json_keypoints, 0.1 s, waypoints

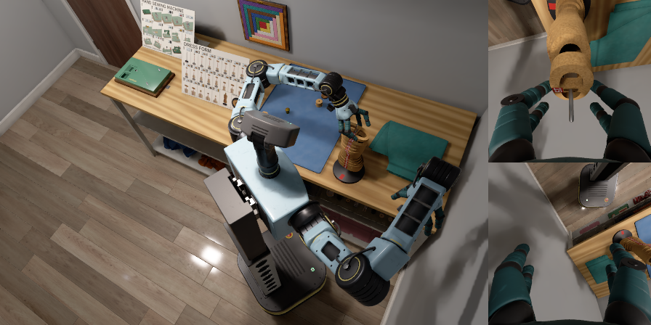R 332 -342 491, 0 0 -100, 0 100 0, 112, tips 19 -66 131, 19 66 131, -19 66 131, -19 -66 131. L 464 49 332, 18 -58 -79, 96 28 2, 49, tips 20 35 132, 19 -30 132, -19 -41 131, -19 41 131. Base. Camera -154 -520 1504, 13 51 -85, 86 -49 -16
{"right": {"points": [332.6, -342.0, 611.4, 332.4, -407.6, 491.2, 332.3, -275.9, 491.5], "thumb": [18.6, -65.9, 131.2], "index": [18.6, 65.7, 131.2], "middle": [-18.6, 65.7, 131.2], "ring": [-18.6, -65.7, 131.2]}, "left": {"points": [441.8, 118.9, 427.1, 496.6, 58.6, 332.6, 430.6, 39.6, 331.4], "thumb": [20.1, 34.5, 131.6], "index": [18.6, -30.4, 131.6], "middle": [-18.6, -40.8, 131.2], "ring": [-18.6, 40.6, 131.2]}, "base": [0.0, 0.0, 0.000]}

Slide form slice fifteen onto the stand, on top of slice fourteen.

{"right": {"points": [332.7, -342.1, 611.2, 332.6, -407.8, 491.1, 332.4, -276.1, 491.3]}, "left": {"points": [441.7, 119.0, 404.2, 489.6, 56.7, 309.6, 437.6, 41.7, 308.6], "thumb": [20.0, 24.5, 130.6], "index": [18.6, -13.0, 127.6], "middle": [-18.6, -41.1, 131.2], "ring": [-18.6, 41.0, 131.2]}, "base": [0.1, 0.5, -0.001]}
